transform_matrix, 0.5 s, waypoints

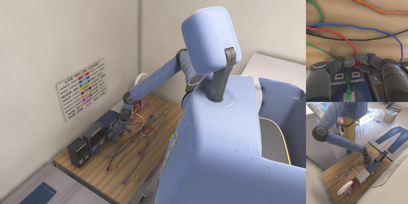R 604 -475 38, 28 11 -95, 24 95 18, 7, tips 0 -17 160, 15 7 162, -15 17 161. Base. Camera 96 514 1234, 19 -76 -61, -96 -28 4
matrix: -0.927 0.244 0.284 0.604 0.284 0.953 0.109 -0.475 -0.244 0.181 -0.953 0.038; gripper: 0.007; thumb: 0.000 -0.017 0.160; index: 0.015 0.007 0.162; middle: -0.015 0.017 0.161
base: 0.000 0.000 0.000

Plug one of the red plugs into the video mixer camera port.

matrix: -0.987 0.010 0.158 0.601 0.022 0.997 0.072 -0.478 -0.156 0.075 -0.985 0.029; gripper: 0.000; thumb: 0.000 0.002 0.147; index: 0.015 -0.009 0.152; middle: -0.015 0.000 0.152
